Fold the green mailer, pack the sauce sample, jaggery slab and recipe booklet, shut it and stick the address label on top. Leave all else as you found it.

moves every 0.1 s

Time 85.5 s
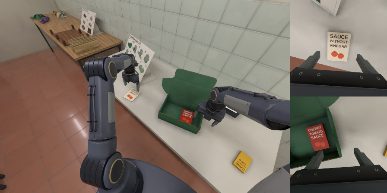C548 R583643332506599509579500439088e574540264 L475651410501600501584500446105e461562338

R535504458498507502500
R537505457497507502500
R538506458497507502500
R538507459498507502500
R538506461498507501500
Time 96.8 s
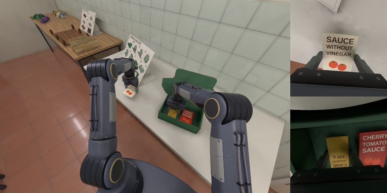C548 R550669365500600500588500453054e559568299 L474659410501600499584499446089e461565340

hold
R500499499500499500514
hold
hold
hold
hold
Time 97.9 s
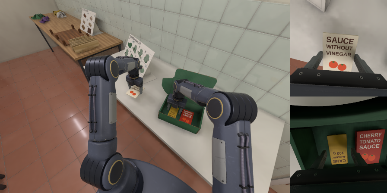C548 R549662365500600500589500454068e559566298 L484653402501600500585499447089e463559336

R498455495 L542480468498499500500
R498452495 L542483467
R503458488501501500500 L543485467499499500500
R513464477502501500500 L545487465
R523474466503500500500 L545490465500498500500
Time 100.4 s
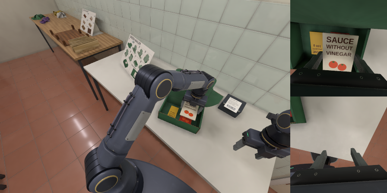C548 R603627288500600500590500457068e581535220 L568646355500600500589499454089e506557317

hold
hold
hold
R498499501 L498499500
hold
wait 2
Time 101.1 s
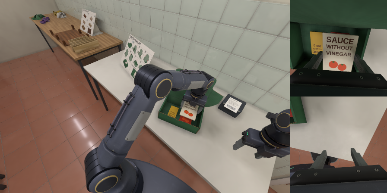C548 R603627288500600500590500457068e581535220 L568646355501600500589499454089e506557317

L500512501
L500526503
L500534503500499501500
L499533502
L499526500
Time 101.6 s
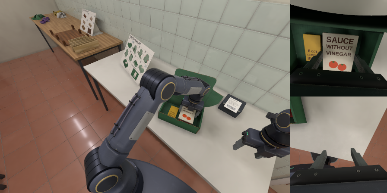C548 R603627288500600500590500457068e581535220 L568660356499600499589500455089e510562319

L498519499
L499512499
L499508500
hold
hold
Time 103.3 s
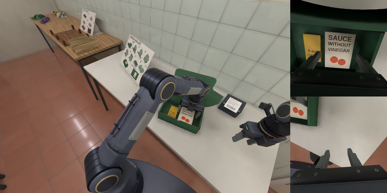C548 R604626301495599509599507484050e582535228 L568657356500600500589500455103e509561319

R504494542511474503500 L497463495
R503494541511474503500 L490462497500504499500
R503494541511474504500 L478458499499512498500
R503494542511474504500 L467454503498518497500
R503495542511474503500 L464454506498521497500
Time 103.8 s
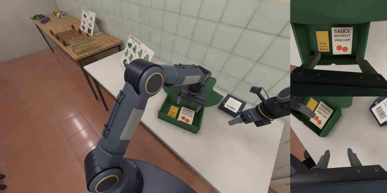C548 R607623322481596522594512531050e587538243 L561636355502600499582497443103e497551316

R503495542511474503500e514515536 L465455510499524497500
R504495541510474504500 L468456513499527497500
R504494542510474504500 L470459518500528497500
R504494542511474504500 L472464522500529497500
R503494541511474503500 L475471525501529498500
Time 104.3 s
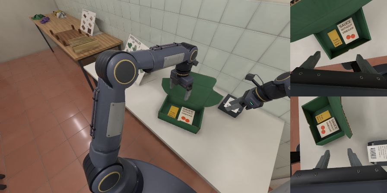C548 R609620344463589525569508572050e596549262 L545615363507600495547493412103e480545317

R503495541511474503500 L479477528501529499500
R503496532508480503500 L482483531502529499500
R501498516505490502500 L483490536502530499500
L485495537503530500500
L485501539503531500500
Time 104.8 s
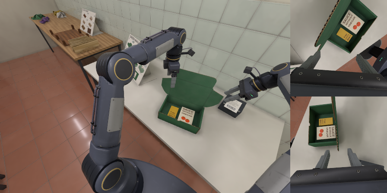C548 R611619357453585524546501589050e602561274 L536607380506600495496495400103e478551325

L487507541503530501500
R500499500 L486512543503529502500
L489511534503523502500
L494506516502512500500
L498501504
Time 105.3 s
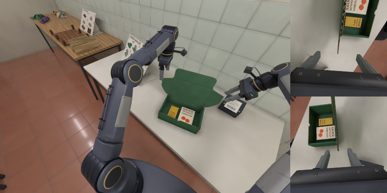C548 R611619356453585524546501589050e602561273 L530612397503600497455498411103e484563335

L499499499501500500500
L500499499
hold
hold
hold
R499500499
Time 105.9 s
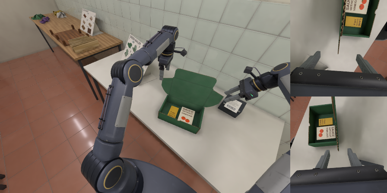C548 R611619357453585524546501589050e602561274 L531611398502600498455499411103e484563335

hold
hold
hold
R491513502500500500476 L499516499500500500460
R484526505 L499531498500500500460
R483526506 L499532498500500500460
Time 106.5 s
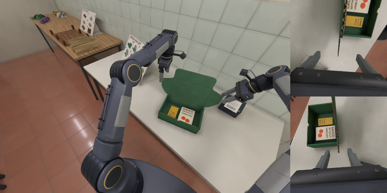C548 R608624358453585524546501589050e601561274 L531618397502600497455499411103e482563336

R488517504 L499521499
R494507501 L500509499500500500460
L500503498500500500460
L500500498500500500463
hold
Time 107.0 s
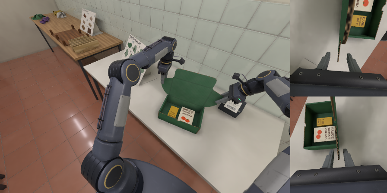C548 R605629359453585524546501589026e601561275 L531624397502600497455499411040e481563336

L499499499
hold
hold
R500500499500500500474 L499499499500500500474
hold
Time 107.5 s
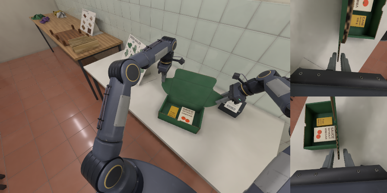C548 R605629359453585524546501589026e601562275 L531623397502600497455499411004e481563336

hold
R499499499
hold
hold
R498499498500504499500 L499499497500496500500
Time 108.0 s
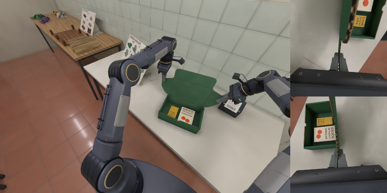C548 R605629359452585524546501589002e601562275 L531623397502600497455499411002e481563336

R497499495500512499500 L497499494500489500500
R494499492500520499500 L497499490500480500500
R492499490500526499500 L496499487500473500500
R490499489500531499500 L497499484500469500500
R488499490500533499500 L499499483500466500500
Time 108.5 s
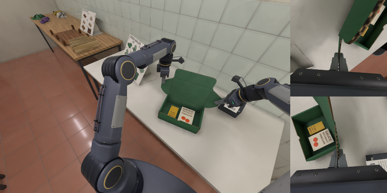C548 R602629355467585542579500561002e596550265 L529623392503600500496500400002e478557332

R486498491499534500500 L501499483499466500500
R485498493499533500500 L503499484499466500500
R484499494500534499500e465480491 L504499484500465500500
R484499496500534499500e459483498 L506499484500466500500
R483499497500533499500e454487503 L507500485500466499500
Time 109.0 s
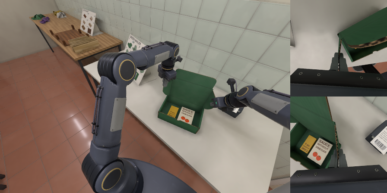C548 R595629352497585553600500505002e580539257 L531623384503600502553500415002e479551325

R483500498502531499500e448490507 L508501485502468498500
R483502498505530498500e440493510 L507502484504469497500
R483503498507529497500e433498512 L506504483506471495500
R484503497509524497500e433504511 L504505483508475493500
R486505495512519496500e436509509 L503507484510480492500
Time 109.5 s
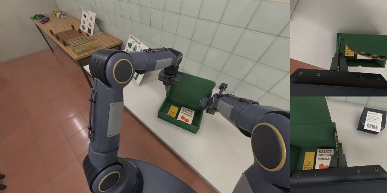C548 R587631351527578557590500456002e550537261 L535625376507599514588500452002e478544316

R489507494514512495500 L499509485512487491500
R492509492516506493500 L496511485515494491500
R494511490517501491500 L493514485517499491500
R495512489517499491500 L493514486517502492500
R496512490516498491500 L494515488517502493500
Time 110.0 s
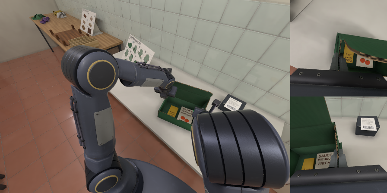C548 R584637347541554574587502451002e530542266 L532632370521588541591498458002e471537304

R496512492516499491500 L495515489516501493500
R497510494512500494500 L497512491512500494500
R498504497506500497500 L499505494
R499501498
hold
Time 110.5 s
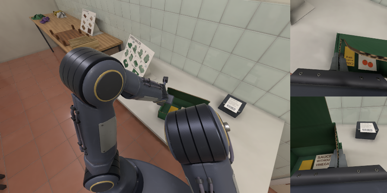C548 R583640345544541580587502451002e522551274 L531636367527580553590497457002e476534295

hold
L501499499500500500540
L500499499500500500540
L500499499500500501540
L500499499500500501540
L500499499500500500540
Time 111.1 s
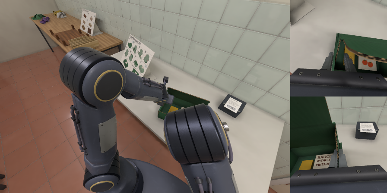C548 R583640345544540580587502451002e522551274 L531636367527580553590498457038e476534295

L500499499500500500526
hold
hold
hold
hold
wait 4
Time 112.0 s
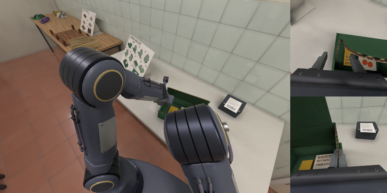C548 R583640345544540580587502451002e522551274 L531636367527580553590498457064e476534295

L496502492
L491507480
L483507481498502502500
L476500497495505506500e468500513
L469493514492507509500e457503524
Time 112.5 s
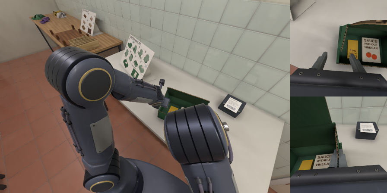C548 R583640345544540580587502451002e522551274 L523637363525584548588501453064e471533294

L470487519490510511500e460506522
L475481520489515513500
L482473521488520515500
L489468520488524515500
L497465518489526515500
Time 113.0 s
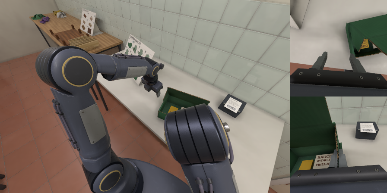C548 R583640345544541580587502451002e522551274 L513625374515596524568508427064e459537304

L502464514492526513500
L508462509495527511500
L514459503498529509500
L520460499500530507500
L525464496501531505500
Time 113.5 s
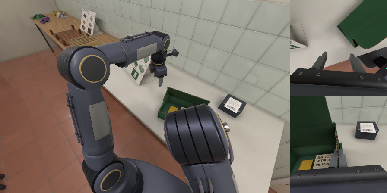C548 R583640345544541580587502451002e522551273 L520605377507599513523511403064e464539310

L531473492501529505500
L543484488501527504500
L552495485502525504500
L555502483502524503500
L555505482502523503500
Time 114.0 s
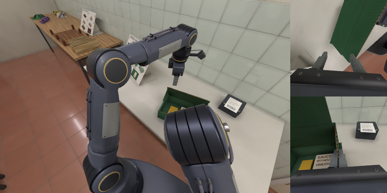C548 R583640345544541580587502451002e522551273 L543601371506599512475513404064e477543314

L555506482502523502500
L542509482501519502500
L518514478
L496519477498503501500
L488522478496500502500
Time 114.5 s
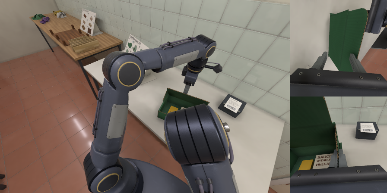C548 R583640345544540580587502451002e522551274 L555607361505599510455511412063e485545315

L490528482494500503500
L493532487494500503500
R501499500500500501500 L497535494494500503500
L501535502494500503500
L504534508491500505500
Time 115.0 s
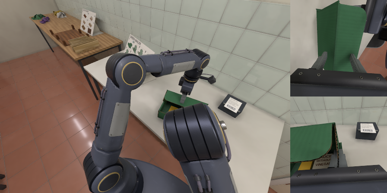C548 R583641345544538581587502451002e522552275 L554621357500600498454498411064e487548319

L506533513487499507500
R498497499 L506528512488499507500
L503513506493499504500
L500506501
hold
